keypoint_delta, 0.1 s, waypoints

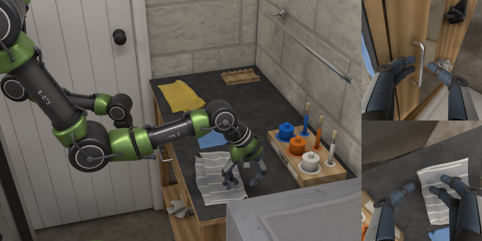R 146 799 935, -1 100 -1, -100 -1 3, 40, tips 0 -23 145, 12 46 146, -12 22 147. L -132 910 1251, 69 71 15, -69 70 -15, 24, tips 0 21 146, 12 -20 147, -12 -20 146. Base. Camera 1649, -2 53 85, 100 5 0

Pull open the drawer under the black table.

R502500500502502499493500499t500500500i500500500m500501500 L508510502503496501497502499t500500500i500500500m500500500 B500499500
